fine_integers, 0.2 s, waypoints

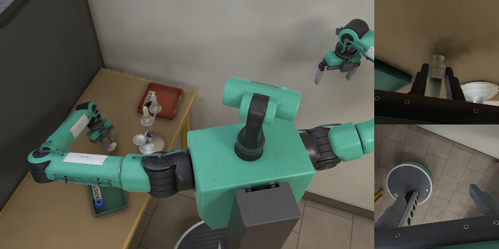R 354 -415 1231, 0 0 -100, 0 -100 0, 110. L 471 453 840, -32 -30 -90, 67 -74 1, 28. Base. Camera -460 257 2207, 58 -9 -81, -17 -98 -1
35393,-41486,123140,-31409,2,18,11000,47133,45334,83974,27115,10453,-6266,2779,0,0,0

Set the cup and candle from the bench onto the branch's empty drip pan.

35388,-41505,123131,-31408,3,6,11000,47402,45336,83901,25392,11464,-7750,75,-8,-3,-2
